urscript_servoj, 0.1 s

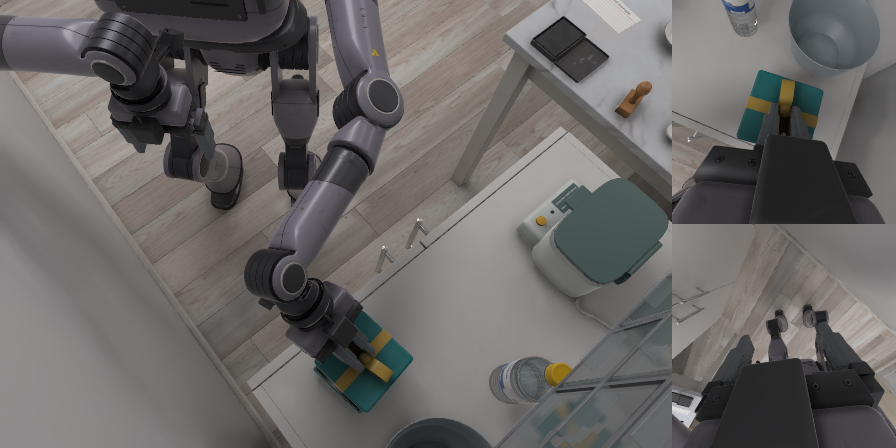R joints 98 0 -79 81 -83 102 -98, 401 44 219, 0 0 -100, 0 -100 0, 94. L joints 75 18 -61 46 -157 91 -100, 669 350 123, 32 56 -76, 87 -50 0, 17. Torso joints 338. Camera 755 316 873, -36 -3 -93, -10 100 1
servoj([1.7159, 0.0008, -1.3806, 1.4121, -1.4552, 1.7803, -1.7040]) # right
rq_move(0) # right
servoj([1.3165, 0.3201, -1.0657, 0.8094, -2.7345, 1.5883, -1.7503]) # left
rq_move(208) # left
set_torso([0.338])

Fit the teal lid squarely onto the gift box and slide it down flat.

servoj([1.7148, 0.0013, -1.3811, 1.4140, -1.4557, 1.7793, -1.7027]) # right
servoj([1.3285, 0.2925, -1.1075, 0.7502, -2.7070, 1.5545, -1.7273]) # left
rq_move(218) # left
